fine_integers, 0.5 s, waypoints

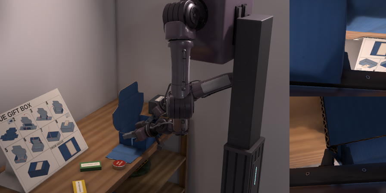R 414 -91 837, 65 16 -74, -11 99 11, 12. L 392 118 851, 90 12 -42, -13 99 0, 2. Base. Camera -599 1415 1642, 53 -77 -35, -82 -57 0
41443,-9089,83719,-893,24131,1843,1229,39180,11782,85123,-1314,20011,825,197,0,0,0

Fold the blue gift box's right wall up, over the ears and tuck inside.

41458,-9111,83119,-1480,24036,539,812,39188,11866,84611,-1236,19906,872,3,-21,-8,0
